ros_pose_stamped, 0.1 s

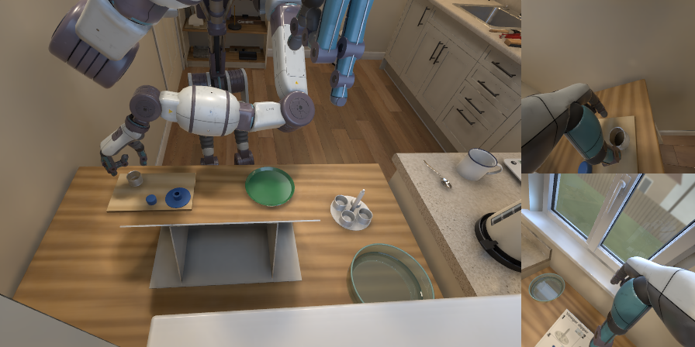R 766 5 601, 0 0 -100, 100 0 0, 83, tips 21 -14 152, 22 125 154, 9 55 93. L 390 -384 93, 0 1 -100, -25 97 1, 47, tips 21 -11 153, 21 -104 155, 9 -55 93. Base. Camera 1060 -165 761, -61 23 -76, 28 96 6
right_pose: {position: {x: 0.7661, y: 0.0048, z: 0.6013}, orientation: {x: -0.707, y: -0.707, z: 0.000, w: 0.001}}
right_gripper: {position: 0.0834}
right_thumb: {thumb_x: 0.0214, thumb_y: -0.0138, thumb_z: 0.1519}
right_index: {index_x: 0.0220, index_y: 0.1255, index_z: 0.1541}
right_middle: {middle_x: 0.0085, middle_y: 0.0546, middle_z: 0.0933}
left_pose: {position: {x: 0.3900, y: -0.3835, z: 0.0928}, orientation: {x: -0.128, y: 0.992, z: 0.003, w: 0.000}}
left_gripper: {position: 0.0475}
left_thumb: {thumb_x: 0.0212, thumb_y: -0.0114, thumb_z: 0.1531}
left_index: {index_x: 0.0211, index_y: -0.1040, index_z: 0.1547}
left_middle: {middle_x: 0.0086, middle_y: -0.0546, middle_z: 0.0930}
base: {forward: 0.0000, left: 0.0000, turn_left: 0.000}

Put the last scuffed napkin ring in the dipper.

right_pose: {position: {x: 0.7660, y: 0.0044, z: 0.6015}, orientation: {x: -0.707, y: -0.707, z: 0.000, w: 0.002}}
right_thumb: {thumb_x: 0.0212, thumb_y: -0.0135, thumb_z: 0.1519}
right_index: {index_x: 0.0218, index_y: 0.1296, index_z: 0.1525}
right_middle: {middle_x: 0.0083, middle_y: 0.0548, middle_z: 0.0928}
left_pose: {position: {x: 0.3909, y: -0.3820, z: 0.0838}, orientation: {x: -0.128, y: 0.992, z: 0.003, w: 0.000}}
left_gripper: {position: 0.0443}
left_thumb: {thumb_x: 0.0212, thumb_y: -0.0154, thumb_z: 0.1531}
left_index: {index_x: 0.0211, index_y: -0.1010, index_z: 0.1547}
left_middle: {middle_x: 0.0087, middle_y: -0.0546, middle_z: 0.0931}
base: {forward: 0.0001, left: 0.0000, turn_left: 0.000}
